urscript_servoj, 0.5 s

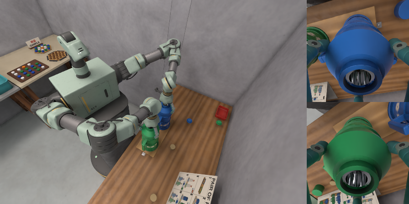R joints 105 -12 -105 93 -100 85 -149, 362 154 238, 0 0 -100, 70 71 0, 104, tips 0 -61 147, 52 29 146, -53 29 146. L joints -47 107 40 138 -116 91 154, 311 344 237, 1 1 -100, -52 85 0, 105, tips 0 63 147, 50 -28 146, -53 -28 146. Torso joints 427. Base. Camera 645 -157 1025, -42 47 -78, 71 70 4
servoj([1.8333, -0.2056, -1.8336, 1.6273, -1.7497, 1.4814, -2.6087]) # right
rq_move(68) # right
set_thumb([0.000, -0.061, 0.147]) # right
set_index([0.052, 0.029, 0.146]) # right
set_middle([-0.053, 0.029, 0.146]) # right
servoj([-0.8201, 1.8637, 0.7002, 2.4135, -2.0220, 1.5885, 2.6933]) # left
rq_move(67) # left
set_thumb([0.000, 0.063, 0.147]) # left
set_index([0.050, -0.028, 0.146]) # left
set_middle([-0.053, -0.028, 0.146]) # left
set_torso([0.427])
set_base([0.000, 0.000, 0.0000])

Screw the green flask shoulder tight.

servoj([1.7838, -0.1979, -1.8081, 1.6304, -1.8198, 1.5278, -1.6216]) # right
rq_move(95) # right
set_thumb([0.000, -0.040, 0.147]) # right
set_index([0.019, 0.012, 0.142]) # right
set_middle([-0.020, 0.012, 0.142]) # right
servoj([-0.7310, 1.8986, 0.5507, 2.4104, -1.9953, 1.4862, 1.7377]) # left
rq_move(95) # left
set_thumb([0.000, 0.045, 0.147]) # left
set_index([0.025, -0.014, 0.144]) # left
set_middle([-0.026, -0.015, 0.145]) # left
set_base([0.000, 0.000, -0.0004])
